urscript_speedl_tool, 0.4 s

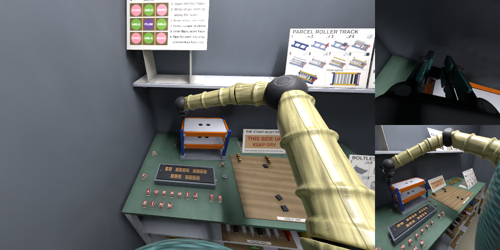R -34 479 849, 0 65 76, 100 -1 0, 26. Base. Camera 805, 0 58 81, 100 0 0

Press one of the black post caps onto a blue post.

speedl(in_tool([-0.004, 0.000, 0.008, 0.01, 0.00, 0.02]), a=5)
rq_move(225)
set_base([0.000, 0.000, 0.000])
